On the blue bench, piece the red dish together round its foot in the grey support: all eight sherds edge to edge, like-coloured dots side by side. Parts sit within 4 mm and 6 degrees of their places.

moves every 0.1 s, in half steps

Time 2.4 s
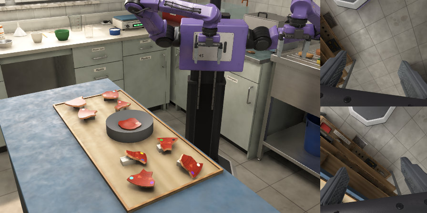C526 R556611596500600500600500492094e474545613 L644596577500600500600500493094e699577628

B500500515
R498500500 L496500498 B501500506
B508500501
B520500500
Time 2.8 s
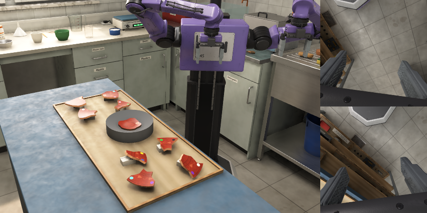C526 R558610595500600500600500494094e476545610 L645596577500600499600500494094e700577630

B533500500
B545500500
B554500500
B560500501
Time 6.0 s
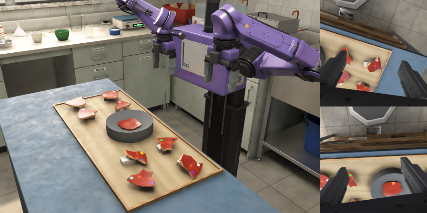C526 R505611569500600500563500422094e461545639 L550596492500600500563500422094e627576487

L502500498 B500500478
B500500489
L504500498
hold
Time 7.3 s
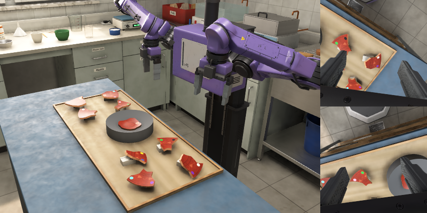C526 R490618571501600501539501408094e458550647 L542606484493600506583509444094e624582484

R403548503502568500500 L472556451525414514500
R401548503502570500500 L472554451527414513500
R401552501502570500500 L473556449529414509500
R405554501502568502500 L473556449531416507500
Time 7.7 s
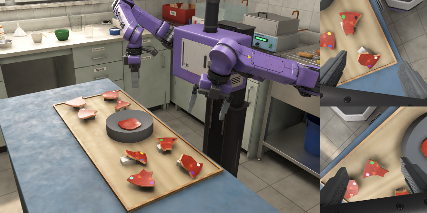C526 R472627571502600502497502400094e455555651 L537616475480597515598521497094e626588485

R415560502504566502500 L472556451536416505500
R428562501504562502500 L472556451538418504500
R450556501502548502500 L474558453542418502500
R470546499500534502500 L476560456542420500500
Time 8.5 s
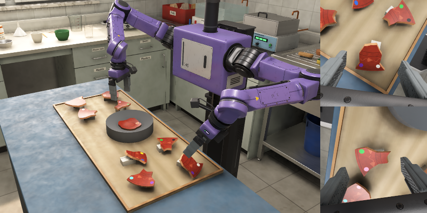C526 R457641571502600503452503412094e451562650 L529637460458585531555497584094e625591484

L496524496514478499500
R500500500
hold
hold
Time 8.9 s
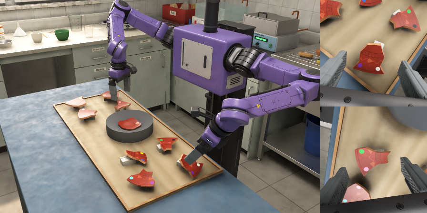C526 R457641571501600503452503412094e451562650 L529641459455583532546491588094e626592484

L500500500
R502504500
R502522502
R502544502500500498500
R500558502
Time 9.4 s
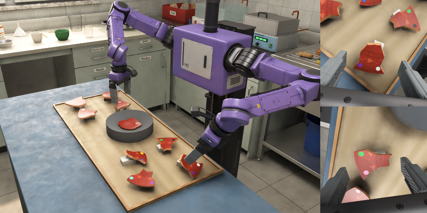C526 R457645571502600503452504412094e450563649 L529641459455583532546491588094e626592484

R500558502
R500548502
R502536502
R502524502
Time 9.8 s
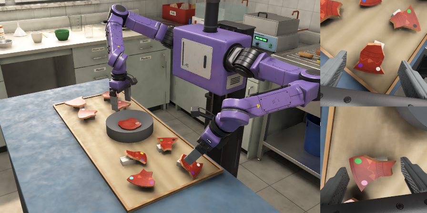C526 R457655572502600503452504412094e449567647 L529641459455583532547491588094e626592484

R500516500
hold
R500504500500500500481
hold
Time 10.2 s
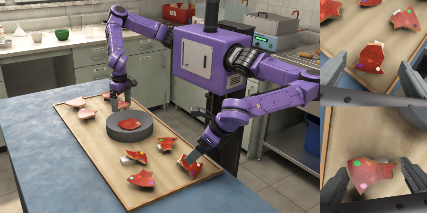C526 R457656572502600503452504412082e448568646 L528641459455583532547491588094e626592484

hold
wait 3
R500496500500502500500
R500476500500506500500
R502450496498514498500
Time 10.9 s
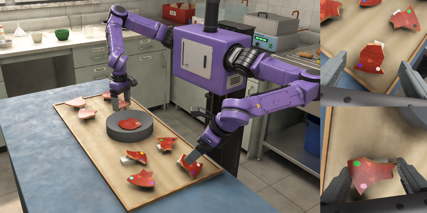C526 R457655572502600503451504413082e448567647 L528641459455583532547491588094e626592484

R512424481498532496500
R522410462497550494500
R536416437499564492500
R548432416499570492500
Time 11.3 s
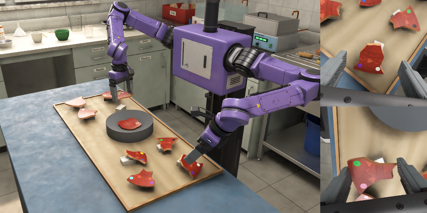C526 R461640566506600500430505429082e450563646 L529640459455583532547491588094e626592484

R558456401499572490500
R560474395499572488500
R563488391499572488500
R563496391501572488500
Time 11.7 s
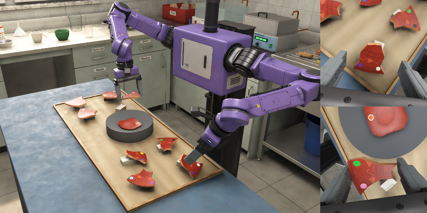C526 R471634547512599497406511467082e453562630 L529641459455583532546491588094e626592484

R563498389503572486500e529510402
R563500389503572486500
R563504391503570486500
R558510399503566486500
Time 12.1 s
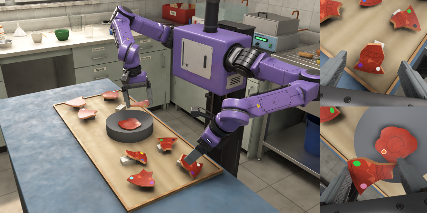C526 R483634528518598493402519512082e459564613 L529641459455583532546491588094e626591484

R544520422503554488500
R527528448503538492500
R512522475500520496500
hold
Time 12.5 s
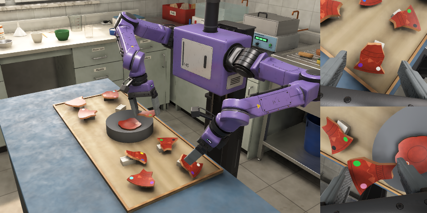C526 R489638516522597490410524538082e463569603 L529641459455583532547491588094e626591484

hold
R500502502
hold
R500504500 L500504500500500500475
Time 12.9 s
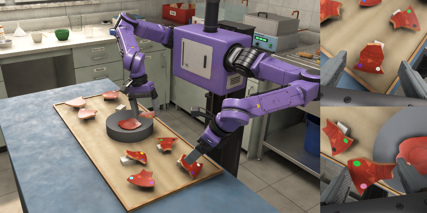C526 R489638516522597490411524538082e463569603 L529641459455583532547491588094e626591484

R498518500 L493522505498502500500
R498534500500502500500 L489544511494506499500
R498544500 L485554513494506501500
R498542498 L483554512494504501500
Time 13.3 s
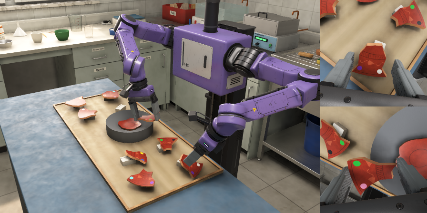C526 R489643516522597490411524539082e462571602 L527647461456584531549493587069e624591484

R498534500 L485544511
R498526500 L487534511498502500500
R498516502 L491520507
R498510502 L493514505
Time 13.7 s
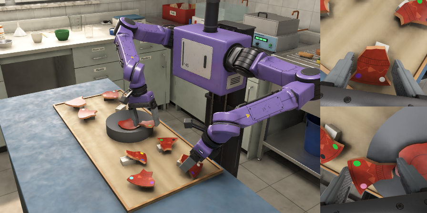C526 R489649516521597490411524539082e462574602 L524654462456584531550495586069e622590482

L496506504
R500502502500500500510 L498502502500500500480
R500502502500500500507
hold
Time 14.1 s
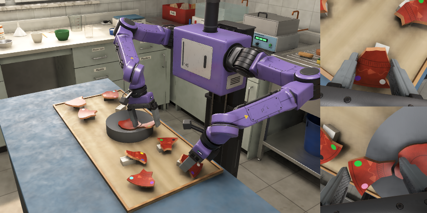C526 R488649516521597490411524539089e462574602 L524655463456584531550495586056e621589482

R500500500
hold
hold
hold
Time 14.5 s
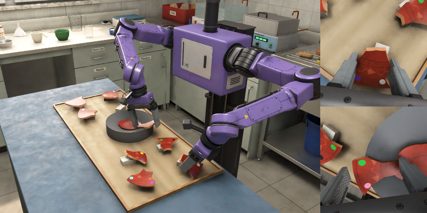C526 R488650516522597490411524539089e462574602 L524655463456584531550495586056e621589482

R496500504 L502490498
R491500505 L504478498
R489500505 L504464498
R489500505 L502458500
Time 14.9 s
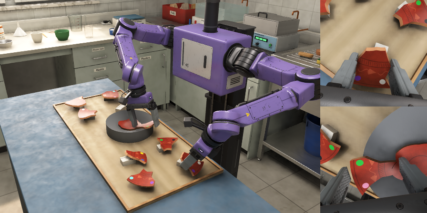C526 R487650517522597490411524539089e461574602 L524651462456584531550495586056e623590483

R491500505 L500458500
R494500503 L500462500
L500472500
L500482500
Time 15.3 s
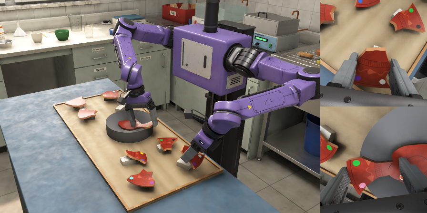C526 R486650517522597490411524539089e461574603 L525645462456584530550495586056e623590483

hold
hold
hold
R500474500500498502500 L500482504494508501500
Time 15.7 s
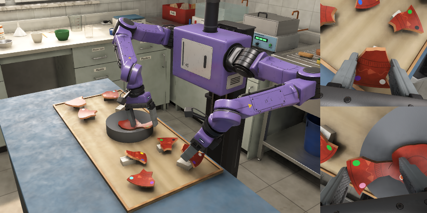C526 R486649517521597490411524539089e461574603 L524644462456584531550495586056e623589483

R496446504500496504500 L497466508487518505500
R468424519499486508500 L488454517481534508500
R432420538499476512505 L481454528475548512500
R394440556500468516500 L470460539471556513500
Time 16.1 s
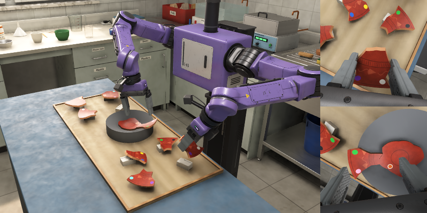C526 R479637521517598491406519529094e460568607 L522636465458586529568509573056e623588483

R369468568500466516500 L463474547471558513500e479482492
R358490573502464516500 L461486551471558511500e471482489
R356498575502464516500 L461494553473558511500
R356500575504464518500 L461498553473560511500
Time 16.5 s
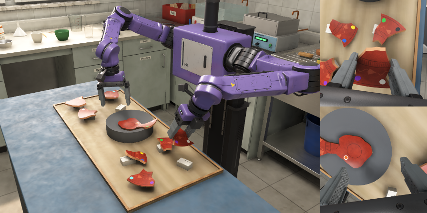C526 R457634532510599494401510511094e455565618 L516633473462588528586523545056e618584481

R356502575504464518500 L461500553473560513500
R360510573506464517500 L461500553473560513500
R371518568507466515500e489504531 L461500553475560514500
R403532551505474513500 L461500553475560512500
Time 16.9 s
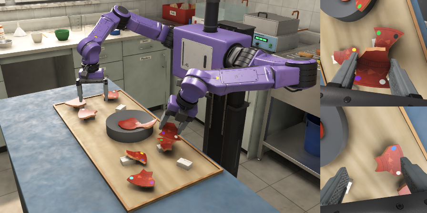C526 R429636547500600498401499486094e452565626 L508634484466590527593536499056e611580480

R439540532503482510500 L461502553477560512500
R471532513 L461500553477562510500
R489516505502496502500 L461500551477562510500
L461500551477562512500
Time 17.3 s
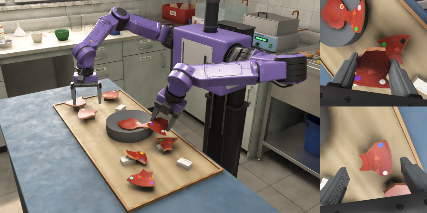C526 R423641549496600499402496480094e451567628 L501634493470592526583538459056e602575479

L461500553479562512500e448488497
L461500553479562510500e446494497
L461500553479562510500
L461500553481562510500
